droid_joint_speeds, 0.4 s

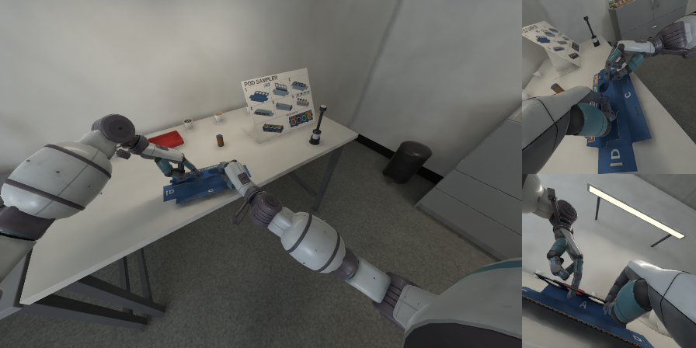R joints 36 27 -28 118 -35 -29 68, 740 -85 44, 79 28 -54, 57 -1 82, 0, tips 22 55 151, 25 74 153, 8 56 79. L joints 89 32 -53 85 84 -83 -30, 765 90 42, -19 9 -98, -25 96 14, 0, tips 45 -95 117, 40 -136 150, 7 -50 80. Torso joints 386. Base. Head -23 45. Camera 226 -31 538, 65 -27 -71, -39 -92 0

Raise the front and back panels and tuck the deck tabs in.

[-0.03, -0.03, 0.02, -0.03, -0.05, 0.06, 0.02, 1.00, -0.004, -0.022, 0.008, -0.001, 0.023, 0.008, 0.000, 0.000, 0.000, -0.07, 0.01, -0.06, -0.04, -0.02, 0.11, -0.06, 1.00, 0.000, -0.001, -0.003, 0.000, -0.002, -0.002, 0.000, 0.000, 0.000, -0.001, 0.000, 0.000, 0.000, 0.00, 0.00]
